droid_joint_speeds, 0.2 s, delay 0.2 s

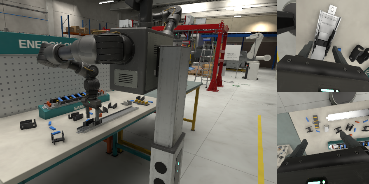R joints 5 134 5 122 -72 42 129, 326 -492 443, 0 0 -100, 0 100 0, 110. L joints 85 1 -115 112 -68 -14 107, 369 34 60, 0 0 -100, 100 -4 0, 67. Torso joints 853. Base. Camera -346 802 476, 45 -86 -23, -88 -47 4

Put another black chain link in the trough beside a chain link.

[0.01, -0.01, -0.02, -0.01, -0.01, -0.01, -0.02, 0.00, -0.01, 0.60, -0.02, 0.25, -0.03, -0.10, 0.73, 0.29, 0.000, 0.000, 0.000, 0.00]
